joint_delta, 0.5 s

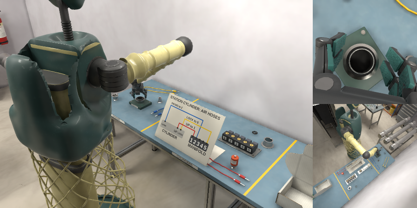R joints 93 17 50 105 36 47 96, 730 75 78, 51 22 -83, 42 -91 2, 78. Torso joints 824. Base. Camera -861 -970 1099, 75 43 -50, 48 -88 -3

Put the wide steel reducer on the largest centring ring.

R528544498541510516508500 B500500500
